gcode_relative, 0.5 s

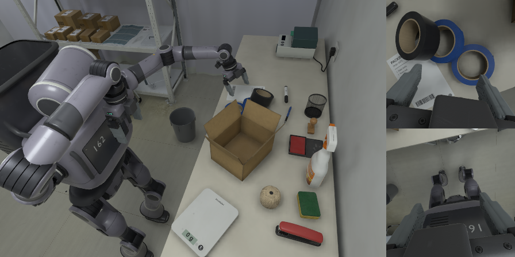R 279 -10 382, 0 0 -100, 0 -100 0, 94. L 527 560 138, 34 -1 -94, -58 -78 -21, 94. Camera 691 -423 915, -29 62 -73, 94 31 -11

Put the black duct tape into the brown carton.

T2 G91 G1 X20.7 Y-0.7 Z18.4 A7.6 B-0.4 C-5.7 S94.0
